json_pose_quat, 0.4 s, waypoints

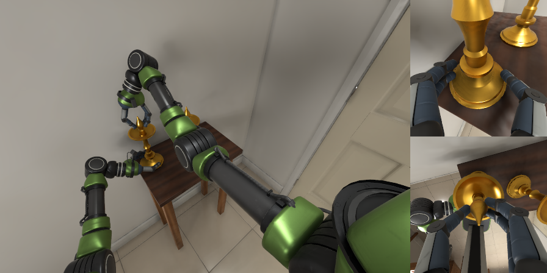R 726 23 1047, 0 0 -100, 17 -99 0, 24, tips 0 -22 147, 12 19 148, -12 19 148. L 720 28 829, 59 -66 -46, -78 -62 -11, 80, tips 0 49 145, 12 -46 147, -12 -49 146. Base. Camera 113 -29 1478, 69 -26 -67, -36 -93 0
{"right": {"position": [0.726, 0.023, 1.047], "rotation": [0.002, 0.996, 0.086, 0.000], "gripper": 0.024, "thumb": [0.000, -0.022, 0.147], "index": [0.012, 0.019, 0.148], "middle": [-0.012, 0.019, 0.148]}, "left": {"position": [0.720, 0.028, 0.829], "rotation": [0.182, 0.756, -0.397, 0.487], "gripper": 0.080, "thumb": [0.000, 0.049, 0.145], "index": [0.012, -0.046, 0.147], "middle": [-0.012, -0.049, 0.146]}, "base": [0.000, 0.000, 0.000]}

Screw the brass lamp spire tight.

{"right": {"position": [0.728, 0.024, 1.046], "rotation": [0.001, 0.937, -0.350, -0.002], "gripper": 0.008, "thumb": [0.000, -0.009, 0.141], "index": [0.012, 0.008, 0.143], "middle": [-0.012, 0.009, 0.143]}, "left": {"position": [0.719, 0.028, 0.824], "rotation": [0.180, 0.758, -0.398, 0.484], "gripper": 0.078, "thumb": [0.000, 0.049, 0.146], "middle": [-0.012, -0.047, 0.147]}}
